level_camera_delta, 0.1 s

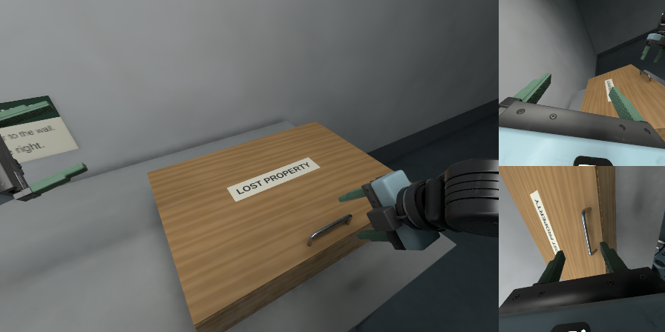R 207 363 281, -28 81 51, 41 58 -70, 66. L -314 210 321, 79 -10 60, 53 61 -59, 110. Base. Head 0 40. Camera 605, 0 64 77, 100 0 0

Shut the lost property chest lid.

R504472493500500500540 L500499500500500500500 B500500500 E500501
